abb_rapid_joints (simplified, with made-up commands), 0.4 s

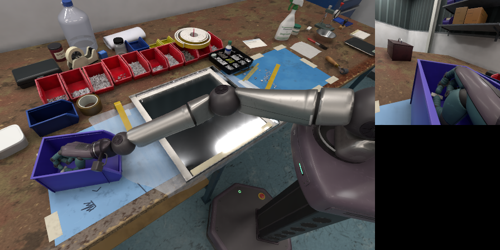R joints 17 111 85 42 -19 -10 -52, 862 160 57, 49 45 -75, 86 -10 50, 0, tips 18 35 106, 19 54 108, 7 44 65, -10 42 58, -21 41 53. Torso joints 878. Camera 431 361 680, 7 -62 -78, -98 -19 6
MoveAbsJ [16.7,111.3,84.9,42.4,-19.2,-9.9,-51.7], v10, fine, tool0;
g_MoveTo 0.0;
Set_thumb [17.9,35.4,106.1];
Set_index [19.1,54.3,108.2];
Set_middle [6.7,44.4,65.0];
Set_ring [-10.0,41.9,58.1];
Set_little [-21.3,40.7,52.8];
Set_torso [878.3];

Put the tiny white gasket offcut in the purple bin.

MoveAbsJ [15.8,114.1,89.3,40.1,-24.4,-8.7,-51.4], v50, fine, tool0;
g_MoveTo 7.7;
Set_thumb [17.3,27.6,106.3];
Set_index [17.7,63.3,107.8];
Set_middle [6.7,44.5,64.7];
Set_ring [-10.1,41.8,57.7];
Set_little [-21.5,40.6,53.5];
